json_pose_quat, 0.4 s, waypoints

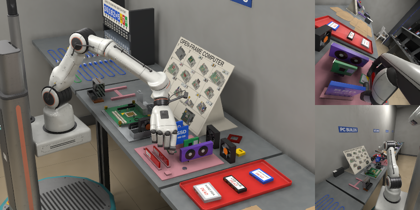R 286 -651 832, -1 -3 -100, -43 -90 3, 12, tips 25 43 155, 25 88 157, 9 64 89, -14 61 80, -31 59 73. Base. Camera -742 -2132 1888, 50 76 -42, 84 -55 0
{"arm": {"position": [0.286, -0.651, 0.832], "rotation": [0.016, 0.975, -0.223, -0.002], "gripper": 0.012, "thumb": [0.025, 0.043, 0.155], "index": [0.025, 0.088, 0.157], "middle": [0.009, 0.064, 0.089], "ring": [-0.014, 0.061, 0.080], "little": [-0.031, 0.059, 0.073]}, "base": [0.000, 0.000, 0.000]}

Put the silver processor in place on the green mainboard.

{"arm": {"position": [0.245, -0.602, 0.880], "rotation": [0.016, 0.896, -0.444, -0.009], "gripper": 0.000, "thumb": [0.026, 0.060, 0.148], "index": [0.028, 0.071, 0.149], "ring": [-0.015, 0.061, 0.079], "little": [-0.030, 0.059, 0.073]}}
